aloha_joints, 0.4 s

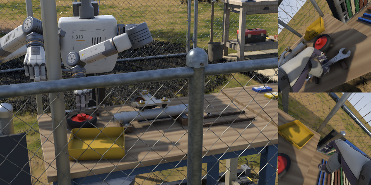R joints 82 44 -57 102 -121 95 -132, 604 -209 222, 0 0 -100, 100 -1 0, 48, tips 15 15 124, 24 78 125, 6 79 125, -10 40 66, -21 39 60. L joints 100 0 -110 117 60 -91 130, 401 -72 31, 0 0 -100, -99 -14 0, 13, tips 16 -32 125, 24 -60 126, 7 -60 125, -10 -43 56, -22 -42 51. Torso joints 594. Base. Camera 2090 -86 651, -94 16 -31, 17 98 -2
[1.744, -0.006, -1.913, 2.043, 1.054, -1.585, 2.261, 0.13, 0.016, -0.032, 0.125, 0.024, -0.060, 0.126, 0.007, -0.060, 0.125, -0.010, -0.043, 0.056, -0.022, -0.042, 0.051, 1.424, 0.760, -0.993, 1.780, -2.112, 1.655, -2.305, 0.50, 0.015, 0.015, 0.124, 0.024, 0.078, 0.125, 0.006, 0.079, 0.125, -0.010, 0.040, 0.066, -0.021, 0.039, 0.060, 0.594, 0.000, 0.000, 0.000]

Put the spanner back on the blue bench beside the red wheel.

[1.724, -0.014, -1.931, 2.040, 1.030, -1.582, 2.275, 0.00, 0.016, -0.047, 0.121, 0.023, -0.052, 0.123, 0.006, -0.054, 0.123, -0.010, -0.043, 0.056, -0.022, -0.042, 0.051, 1.423, 0.761, -0.992, 1.780, -2.111, 1.655, -2.305, 0.51, 0.015, 0.015, 0.124, 0.024, 0.078, 0.125, 0.006, 0.079, 0.125, -0.010, 0.040, 0.067, -0.021, 0.039, 0.060, 0.594, 0.000, 0.000, 0.000]
